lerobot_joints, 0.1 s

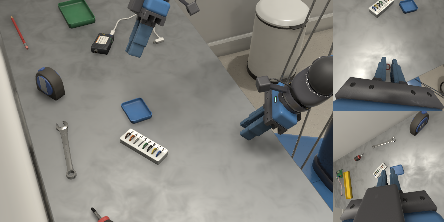R joints -12 6 103 11 -72 21, 574 -64 166, 53 31 -79, -3 -92 -38, 13. L joints -1 -25 109 23 -53 143, 382 142 38, 51 -32 -80, -49 -87 4, 18. Torso joints 770. Camera 843 785 854, -27 -66 -70, -93 37 1
{"right_j1.pos": -12.4, "right_j2.pos": 5.7, "right_j3.pos": 102.8, "right_j4.pos": 11.5, "right_j5.pos": -72.5, "right_j6.pos": 20.8, "right_grip.pos": 14, "left_j1.pos": -0.7, "left_j2.pos": -25.5, "left_j3.pos": 108.6, "left_j4.pos": 23.1, "left_j5.pos": -52.9, "left_j6.pos": 143.0, "left_grip.pos": 19, "t1.pos": 770.3}

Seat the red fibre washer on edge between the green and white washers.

{"right_j1.pos": -12.8, "right_j2.pos": 7.3, "right_j3.pos": 98.5, "right_j4.pos": 20.9, "right_j5.pos": -72.6, "right_j6.pos": 17.8, "right_grip.pos": 14, "left_j1.pos": 3.7, "left_j2.pos": -26.7, "left_j3.pos": 109.7, "left_j4.pos": 32.8, "left_j5.pos": -51.5, "left_j6.pos": 134.1, "left_grip.pos": 17, "t1.pos": 770.4}
